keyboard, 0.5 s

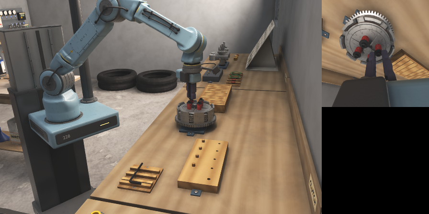R 98 347 1028, 0 100 0, -49 0 87, 14. Base. Camera 460, -2 35 94, 100 5 0

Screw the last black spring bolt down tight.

> d3 w6 q61
